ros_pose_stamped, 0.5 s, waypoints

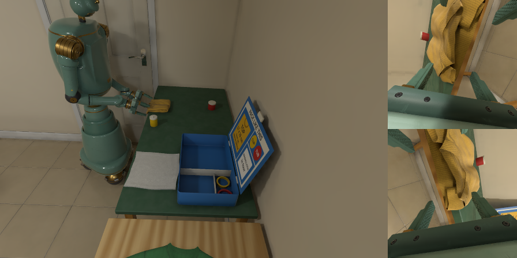R 422 -77 759, 92 10 -38, 39 -3 92, 81. L 422 42 761, 92 -11 -38, -38 -3 -92, 81. Base. Camera 755 -1423 1597, 2 80 -59, 100 1 5
right_pose: {position: {x: 0.4224, y: -0.0770, z: 0.7586}, orientation: {x: 0.577, y: 0.599, z: 0.427, w: 0.355}}
right_gripper: {position: 0.0814}
left_pose: {position: {x: 0.4224, y: 0.0421, z: 0.7608}, orientation: {x: -0.575, y: 0.597, z: -0.432, w: 0.355}}
left_gripper: {position: 0.0809}
base: {forward: 0.0000, left: 0.0000, turn_left: 0.000}

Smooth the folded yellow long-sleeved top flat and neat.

right_pose: {position: {x: 0.4430, y: -0.0751, z: 0.7583}, orientation: {x: 0.588, y: 0.615, z: 0.407, w: 0.332}}
right_gripper: {position: 0.0724}
left_pose: {position: {x: 0.4425, y: 0.0404, z: 0.7593}, orientation: {x: -0.586, y: 0.614, z: -0.409, w: 0.335}}
left_gripper: {position: 0.0719}
base: {forward: -0.0005, left: 0.0000, turn_left: 0.000}
